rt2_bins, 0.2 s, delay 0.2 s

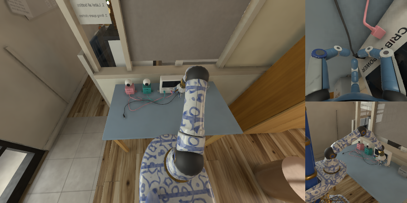R 657 -170 41, 33 -2 -94, 94 -5 33, 20, tips 0 -24 133, 14 4 132, -15 4 132. Base. Camera 14 144 786, 60 -5 -80, -9 -100 0

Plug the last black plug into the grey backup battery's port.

0 122 129 138 128 128 128 201 128 128 128 126 128 128 129 128 128 128 128 128
